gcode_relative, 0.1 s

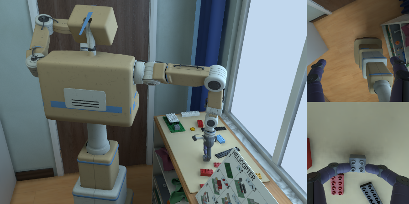R 46 -587 895, 0 0 -100, 99 14 0, 25, tips 0 -21 130, 0 21 131. L 374 166 1181, 0 0 -100, 0 -100 0, 126, tips 0 75 146, 0 -74 147. Base. Camera -1191 -436 1857, 88 10 -46, 13 -99 3

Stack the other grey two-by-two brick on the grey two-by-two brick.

T1 G91 G1 X0.0 Y0.0 Z0.0 A0.0 B0.0 C0.0 S19.1
T1 M100 (thumb) 0.0 5.3 -0.1
T1 M100 (index) 0.0 -4.6 0.1
